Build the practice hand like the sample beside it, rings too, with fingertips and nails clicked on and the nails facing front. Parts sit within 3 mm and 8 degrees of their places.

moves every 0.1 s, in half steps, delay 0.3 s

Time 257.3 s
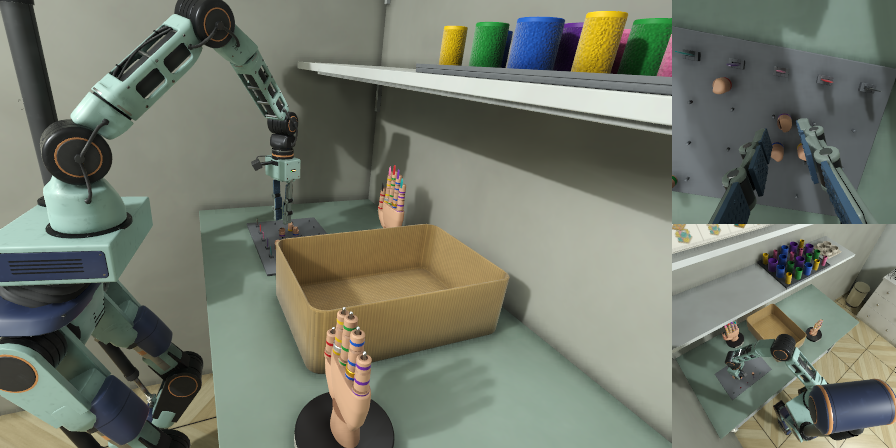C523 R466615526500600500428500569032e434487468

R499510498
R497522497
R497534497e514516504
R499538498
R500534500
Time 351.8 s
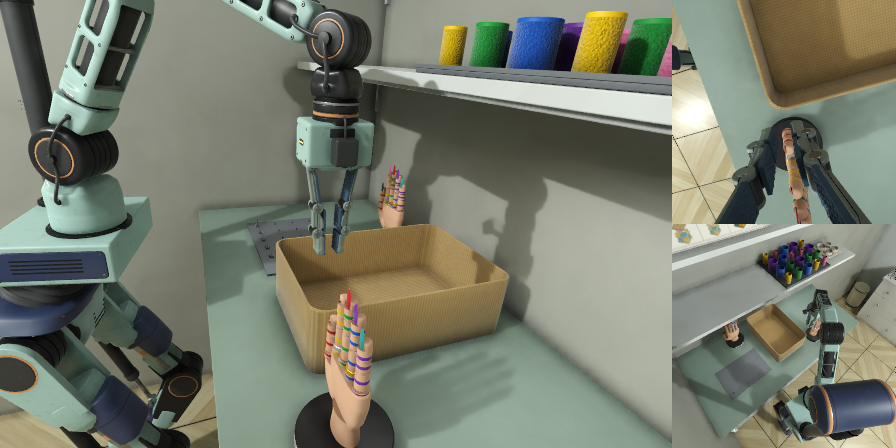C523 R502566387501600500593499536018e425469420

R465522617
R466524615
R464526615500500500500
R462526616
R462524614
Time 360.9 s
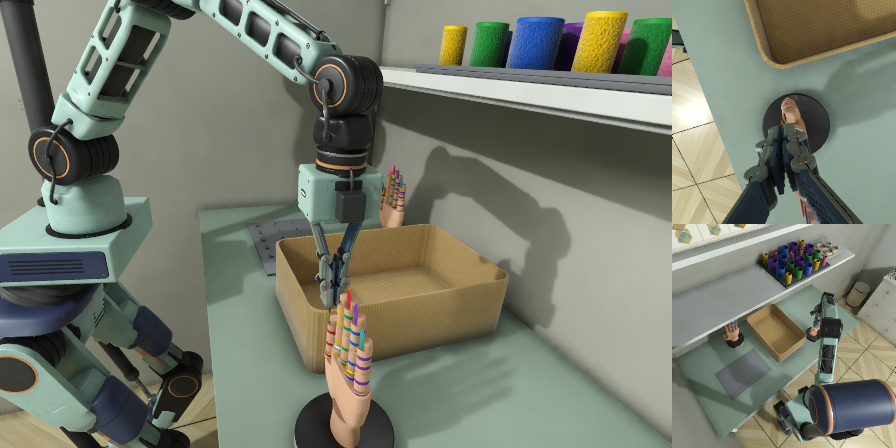C523 R505578366500600500594500535001e437478411

R502524501501498498500
R504522501
R506514502
R504510501
R502510501
R499510502
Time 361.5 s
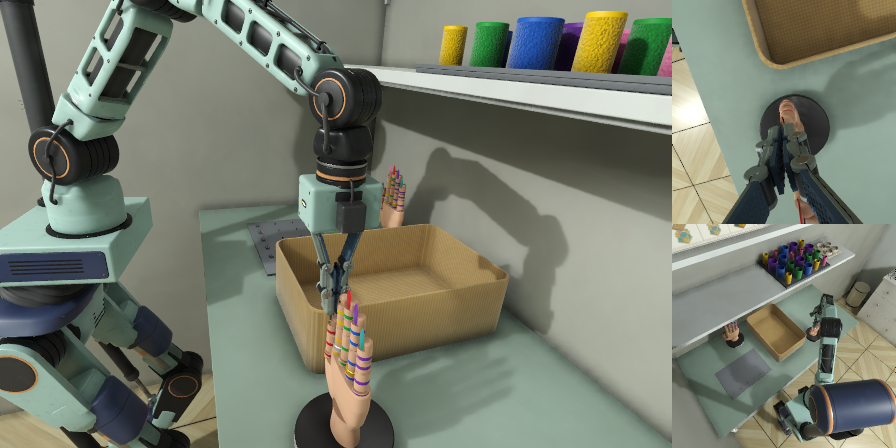C523 R506582366501600501594499535001e438479410

R500508500
R500504500
hold
hold
hold
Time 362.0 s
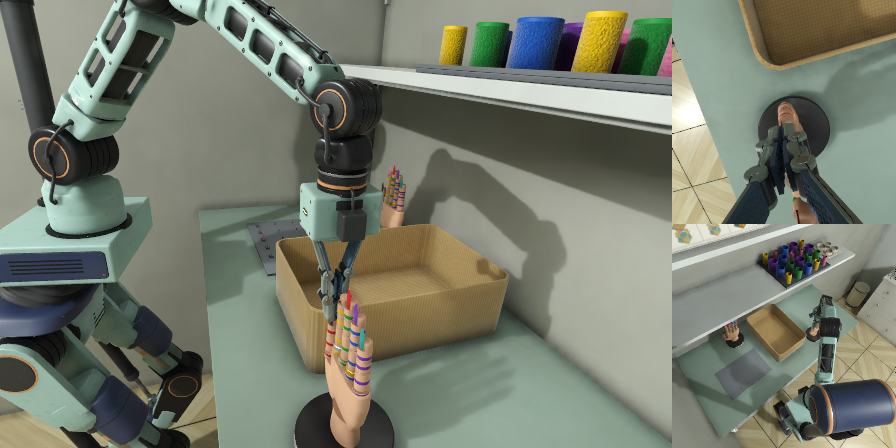C523 R506585366501600501594499535001e439480410

R500506500
R500512500
R500516500
R500520500
hold
hold
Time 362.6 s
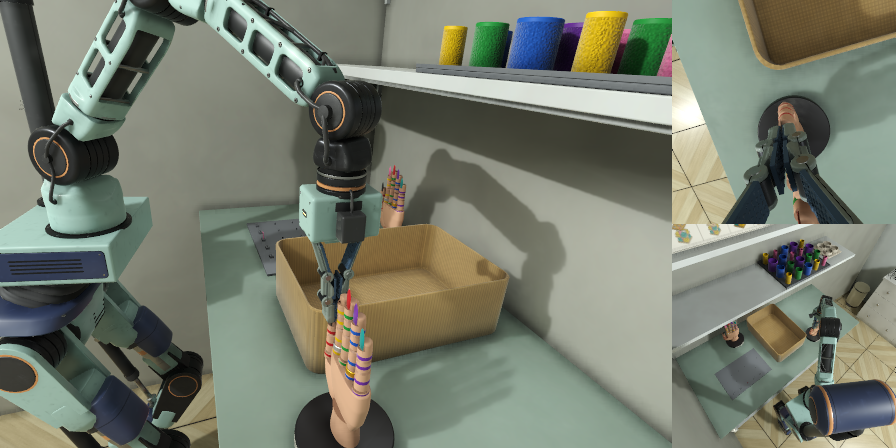C523 R506585366501600501594499535001e439480410

R502508501
R500500500
R500498500
hold
hold
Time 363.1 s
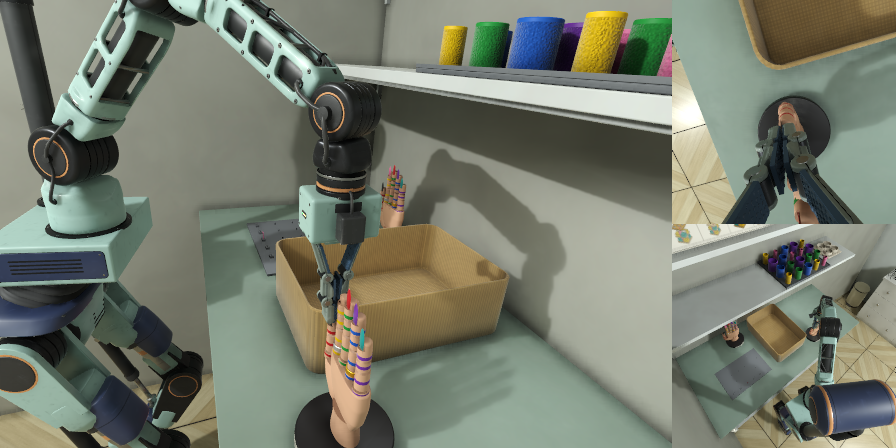C523 R506585366501600501594499535001e439480410

R500498500500500500512
hold
hold
hold
hold
hold
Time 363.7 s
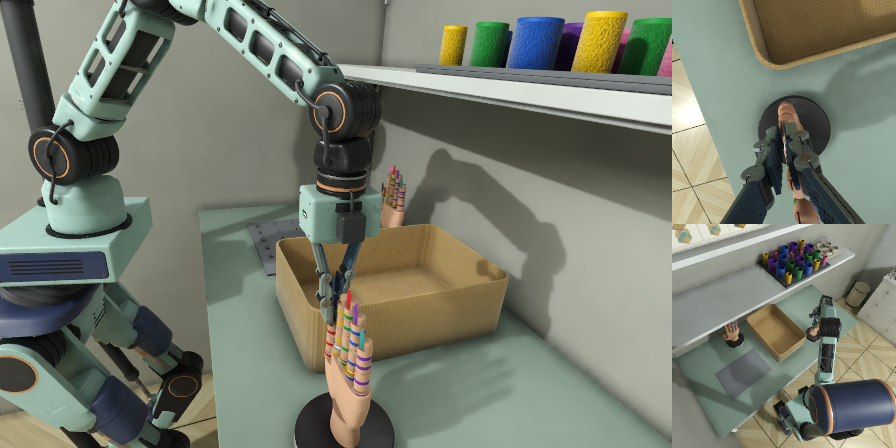C523 R506585366501600501594499535017e439480410

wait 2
R500482500
R499462504
R496452524500498500500
R489456549499494502500
R481464580499482502500
R475474603502466501500
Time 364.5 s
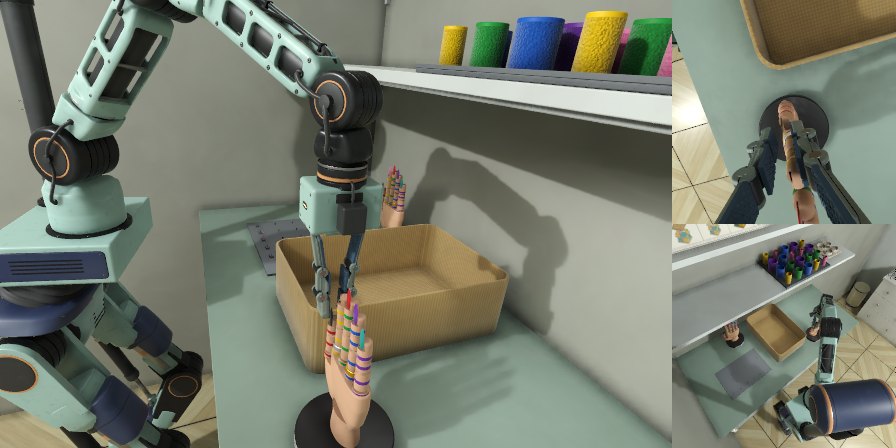C523 R506580367501600501593499536018e436477412

R473486611502450501500
R473494605500442500500
R473500603499436502500
R472504598501436502500
R472508598502438501500
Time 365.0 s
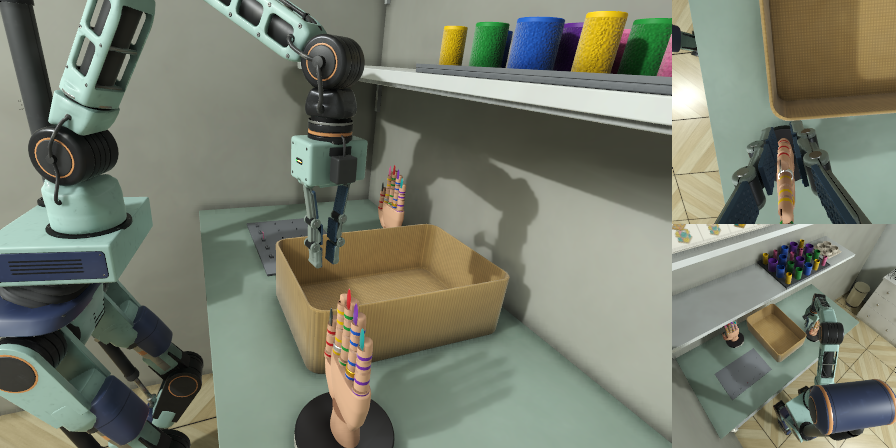C523 R500572391501600501578499562018e423468422

R473508596502438501500
R470510600502436501500
R471512598500436500500
R469514595500436500500
R469516597502436501500
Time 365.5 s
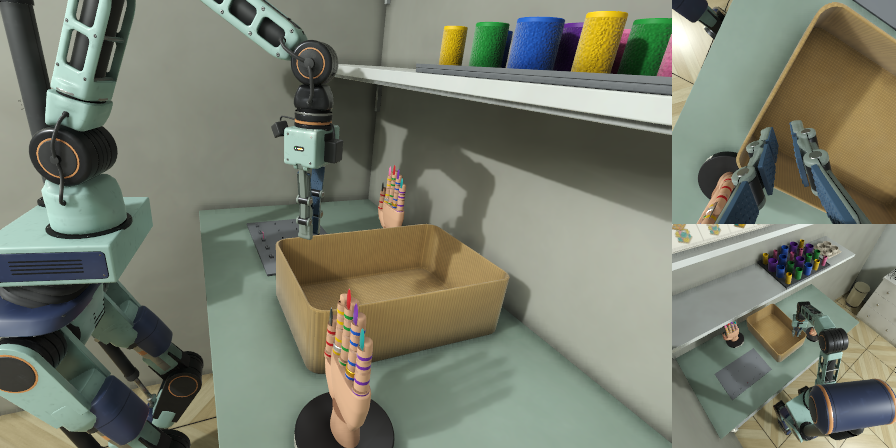C523 R492574419500600500529499596018e413463427

R467520597501438502500
R467520595499438502500
R467520595500436500500
R468522593502436501500
R466526592502438501500
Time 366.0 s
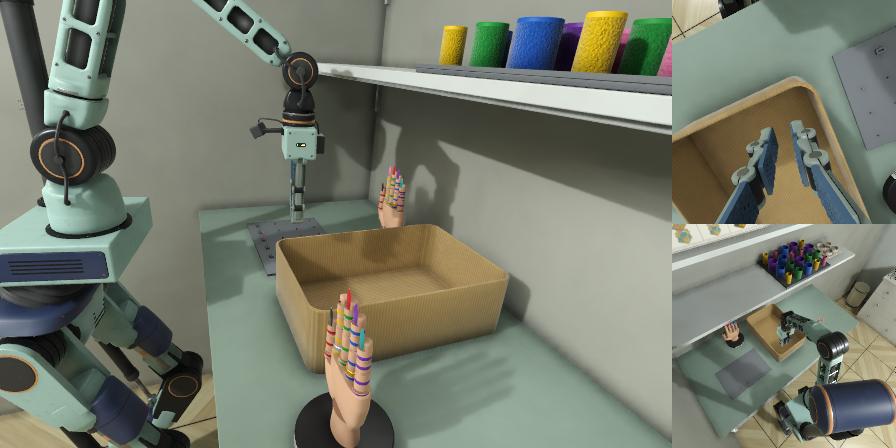C523 R483578446500600500468500595018e410462431

R465528594502438501500
R464528592502438501500
R464530592502436501500
R462532591500436500500
R462534589500436500500
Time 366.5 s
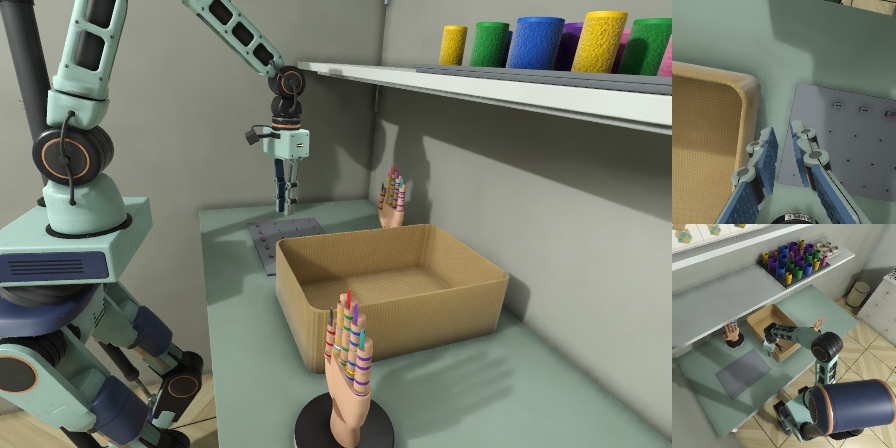C523 R475584469500600500424500565018e411463436

R463538587502438501500
R463542587502438501500
R461548587502440501500
R458554588502442501500
R462562581502458501500
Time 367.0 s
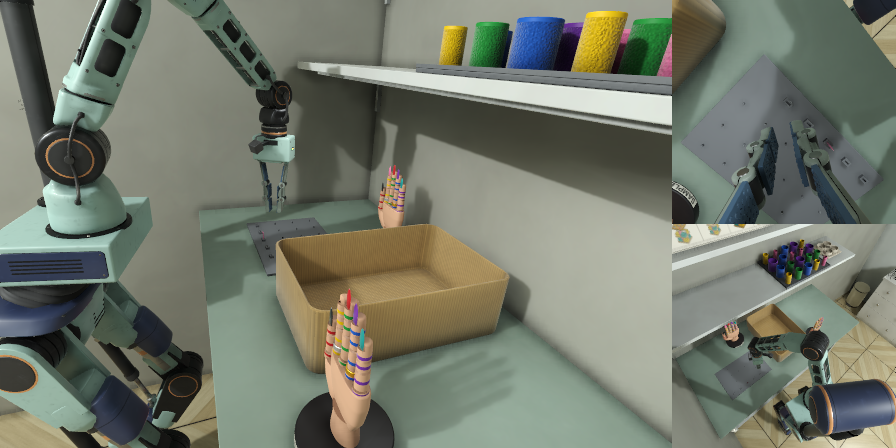C523 R464594494500600500400500509018e418467445

R468566566502478501500
R479558540502492499500
R491544518
R497522505
hold
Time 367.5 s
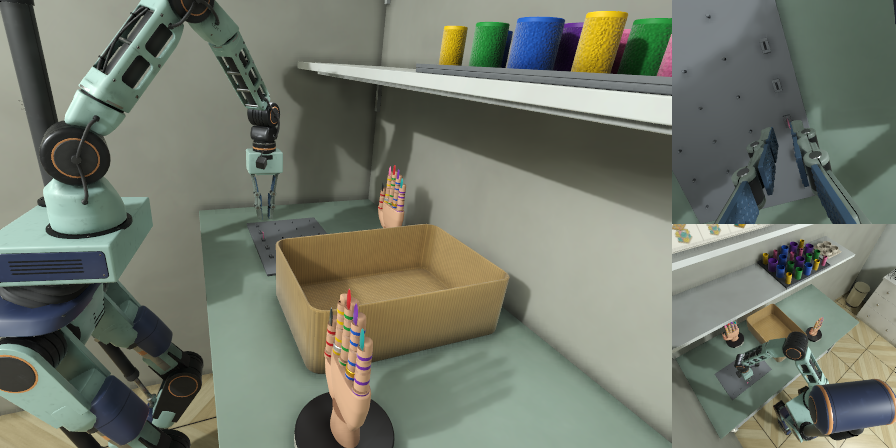C523 R453611517500600500406499465018e428479462

R501498498500500500500
R501498498
R500502500
R499516498
R500528494
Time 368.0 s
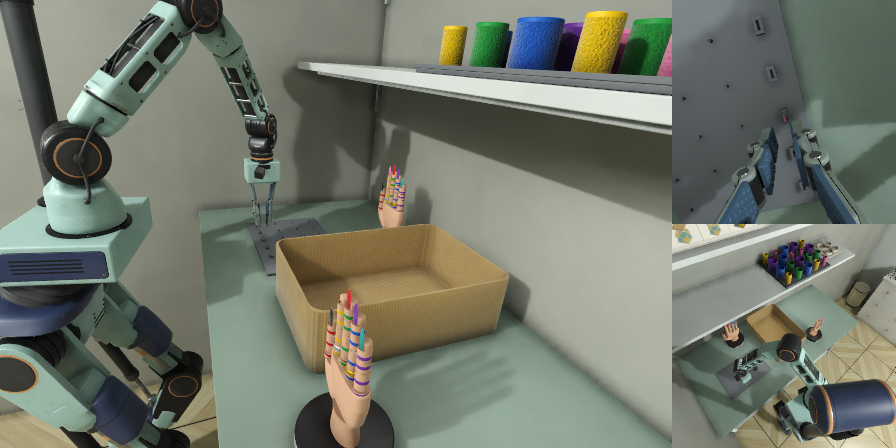C523 R452615519500600500407500464018e429480463

R499532496
R500528500
R500516500
R500506500
hold
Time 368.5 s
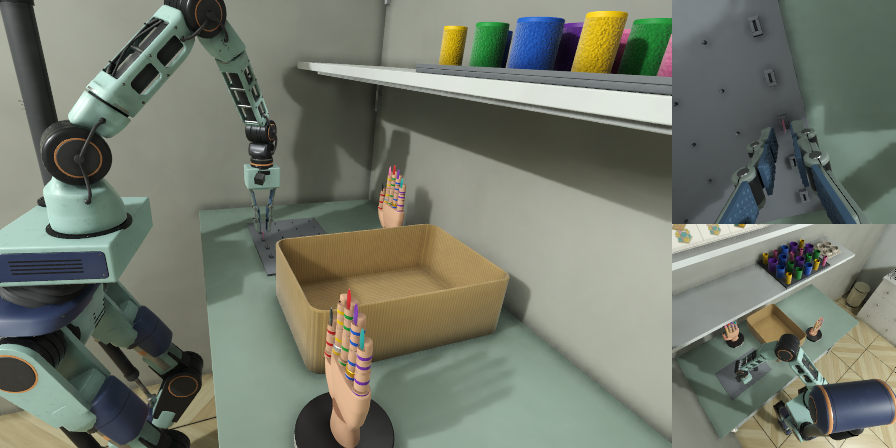C523 R452621518500600500406500465018e431483466

hold
R500498500500500500482
hold
R500500500
hold
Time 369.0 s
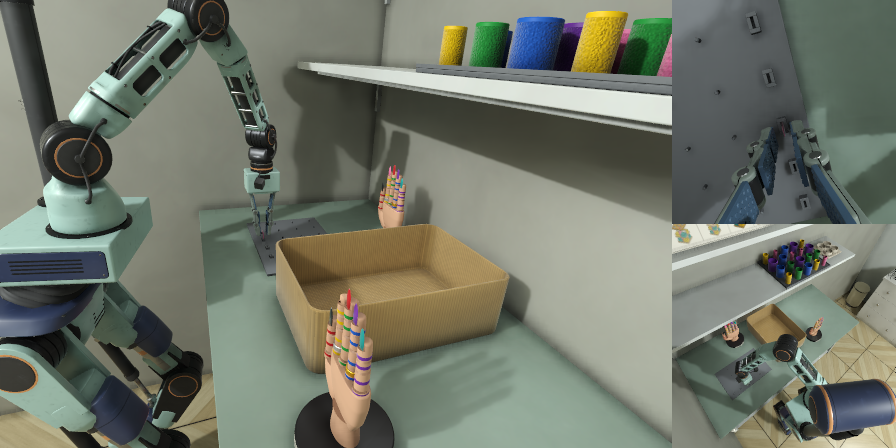C523 R452622518500600500406500465017e431484466

hold
hold
hold
hold
R500482500
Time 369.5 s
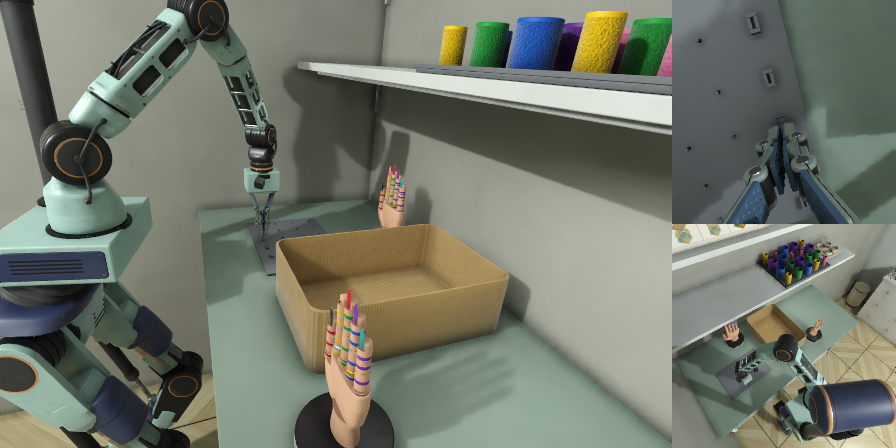C523 R452622518500600500406500465001e431484466

R503462497
R511440482
R524426465
R536420441
R544424425
R549430414
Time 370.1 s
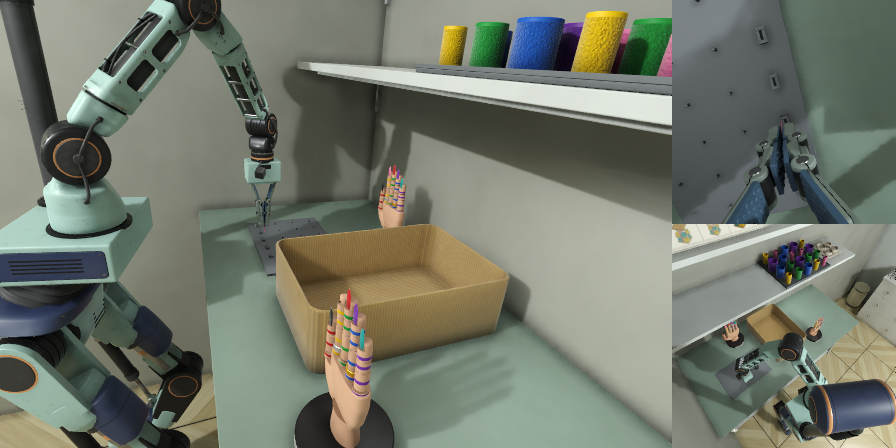C523 R455610514501600501406501465001e427477458

R550438410498502501500
R549444407
R550446403
R547448399
R546452400
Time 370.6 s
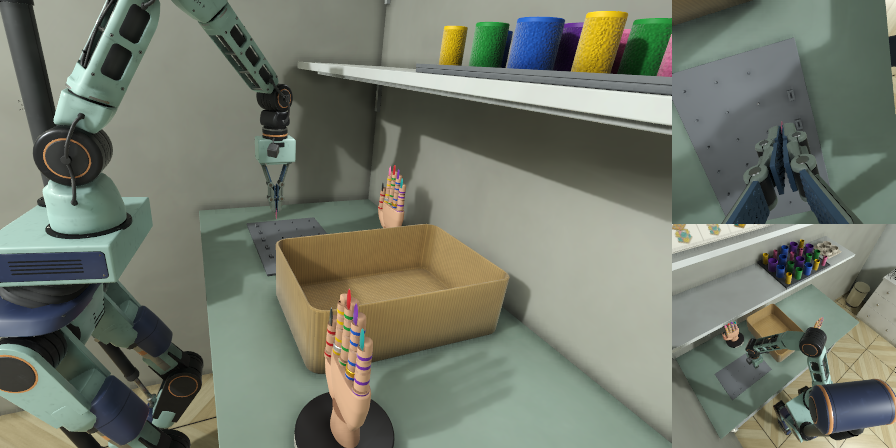C523 R468591491500600501406500465001e420467440

R545454398
R543458398
R542460395
R540462393
R541462391
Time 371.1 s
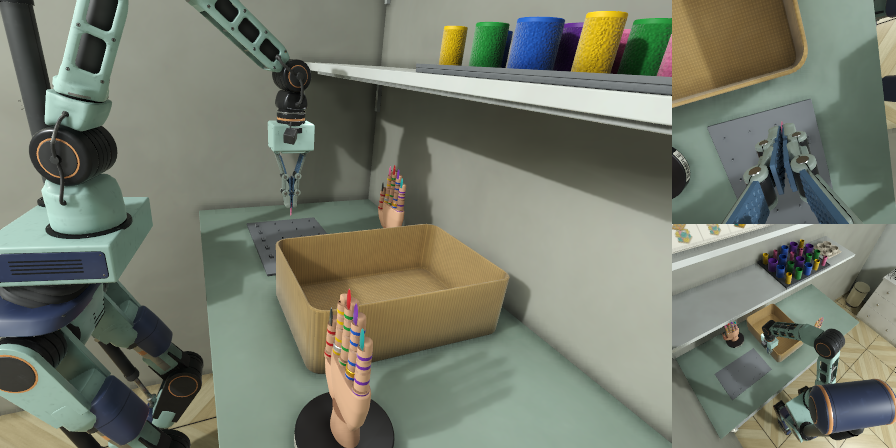C523 R481578463501600501406501465001e412463429

R538466392499502502500
R537468390
R535470389
R532470386
R530474386
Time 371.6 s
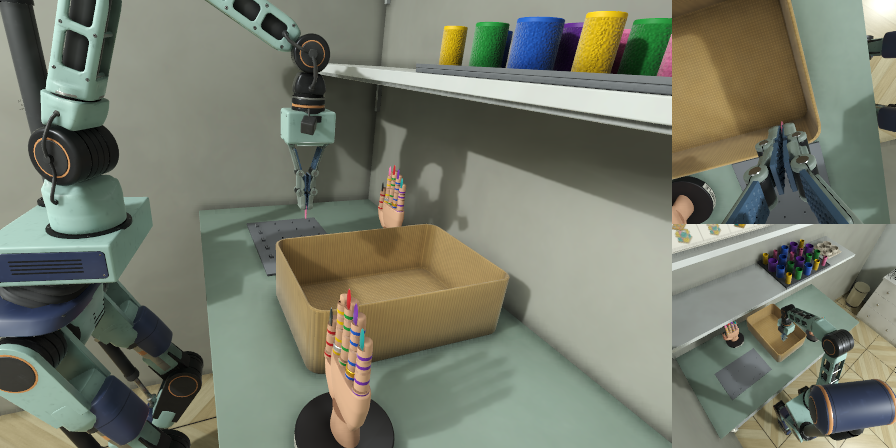C523 R492568433500600501406500466001e412463422

R530476384
R530478386
R525482387
R524486382
R523490380
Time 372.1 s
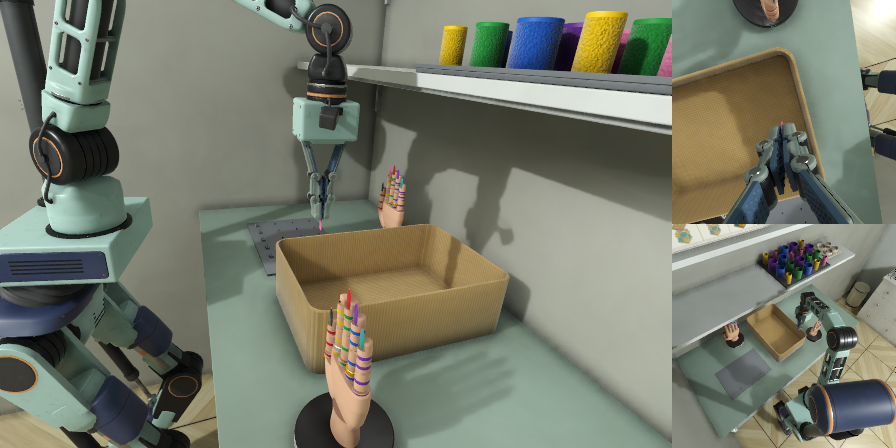C523 R500560401500600501406500466001e417466413

R522496382
R518506391
R513516408
R507524440
R502526468
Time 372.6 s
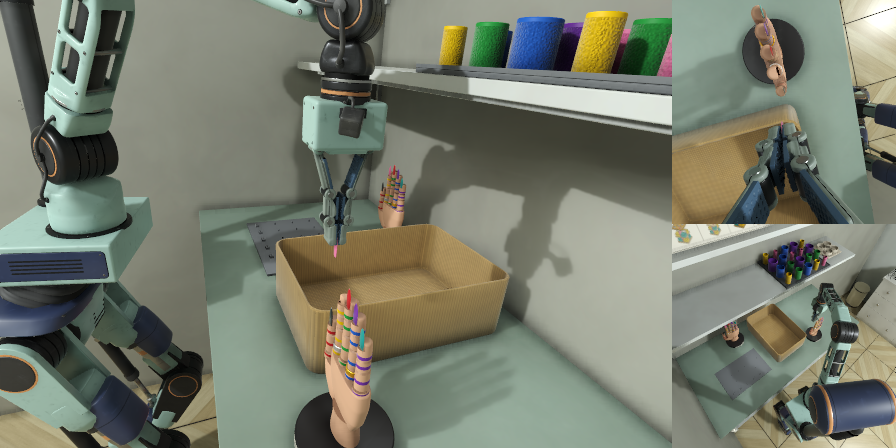C523 R506559369500600501406500466001e426473401

R501516490
R501504498
hold
hold
R502514501501502498500
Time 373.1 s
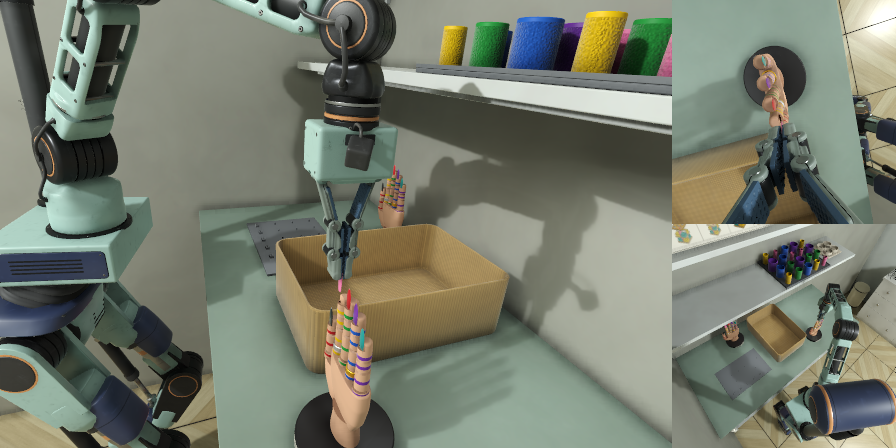C523 R507563360500600500406500466001e429477396

R504524501
R504522501
R506516502
R504512501
R502510501
R499510502
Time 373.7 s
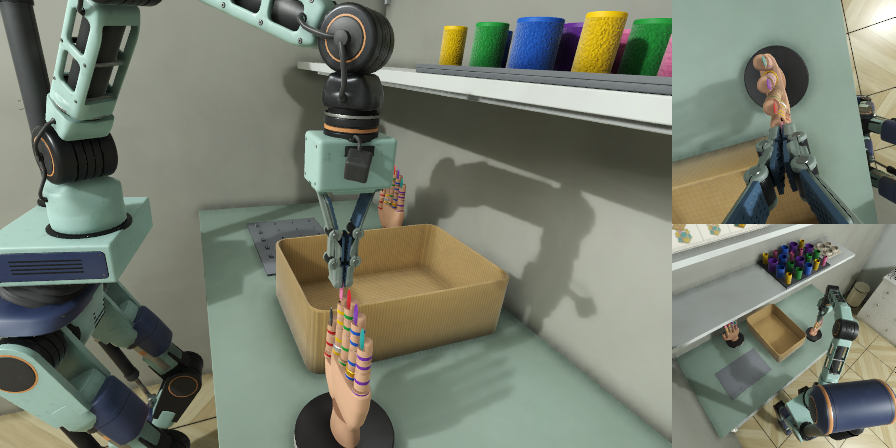C523 R508567360501600500406501467001e430478396

R500508500
R500504500
hold
hold
R500510500
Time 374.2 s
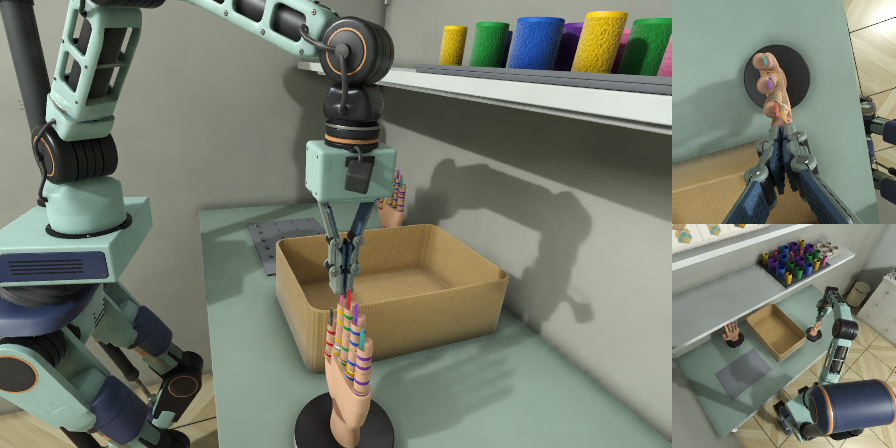C523 R508570361501600500406501467001e430478395

R500514500
R500520500
R500522500
hold
R502522501
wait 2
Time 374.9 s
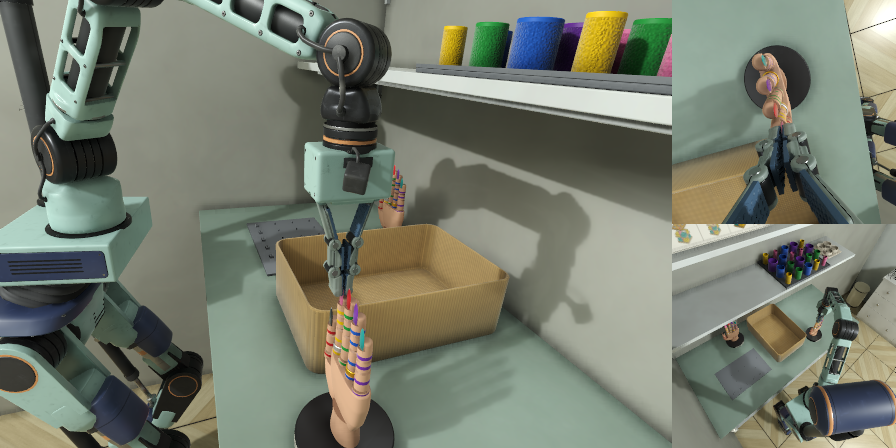C523 R508570361502600500406502467001e430478396

R502510501
R500500500
R499498502
hold
hold
R499496502502500501526
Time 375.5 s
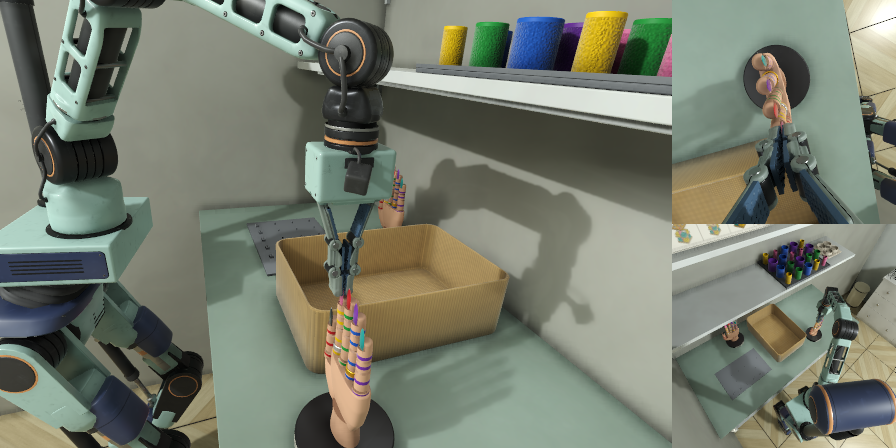C523 R508570360501600500406501467001e430478396

hold
hold
R501502498
hold
hold
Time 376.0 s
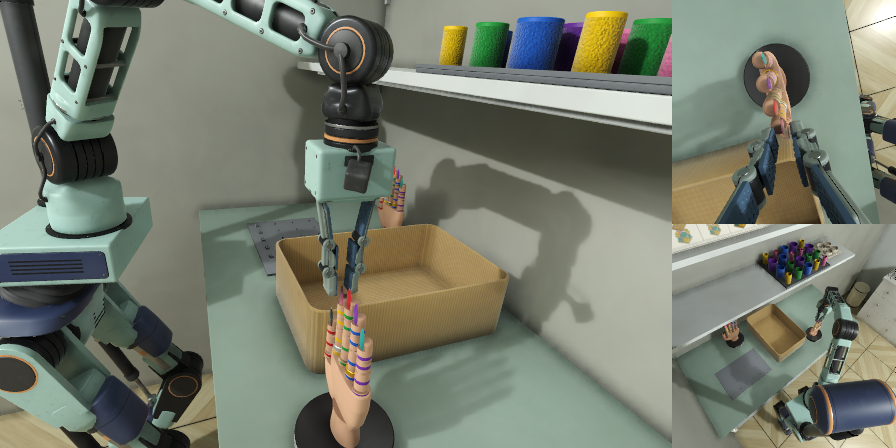C523 R508569361501600501406501467031e430478395

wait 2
R500486500500500500540
R498470499500500500540
R488454499500500500540
R474444497500500500540
R457430497500500500534
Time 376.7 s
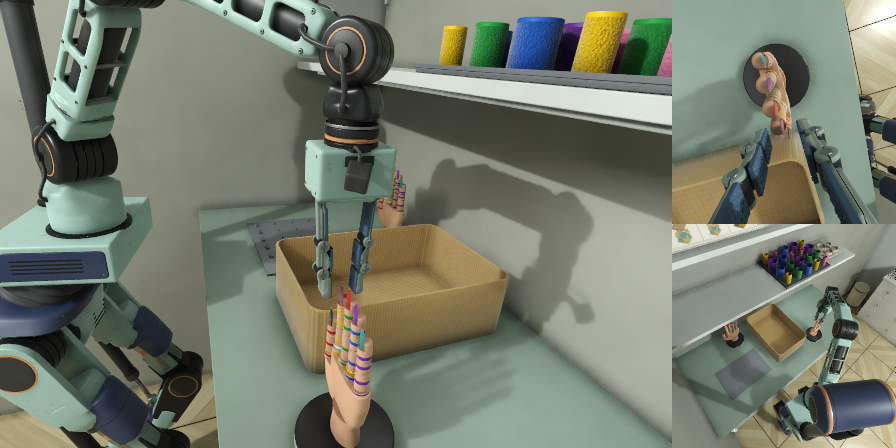C523 R508567361501600501406501467038e429477396

R443424498499500502500
R441430495
R450442495
R464456497
R478472498
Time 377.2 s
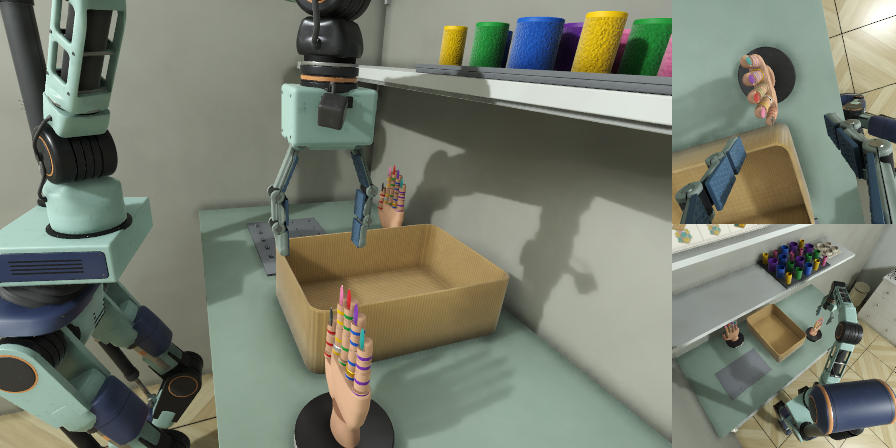C523 R498550360501600500406501467090e418469400

R490488499
hold
hold
hold
hold
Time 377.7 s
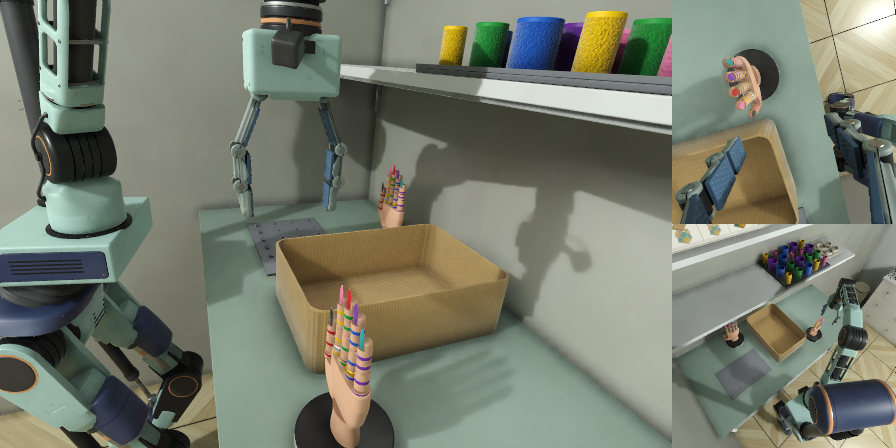C523 R490541359501600500406501466090e413467402

hold
hold
hold
hold
hold
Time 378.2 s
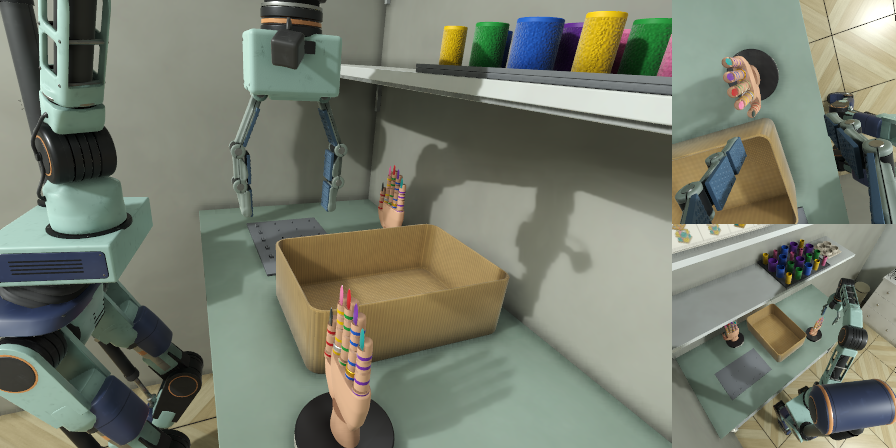C523 R490541359500600500406500466090e414467402

hold
hold
hold
hold
hold
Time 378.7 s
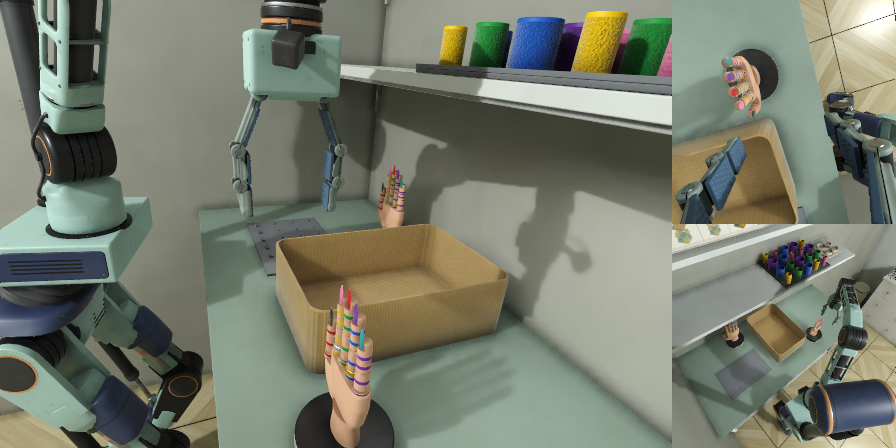C523 R490541359500600500406500466090e414467402

done
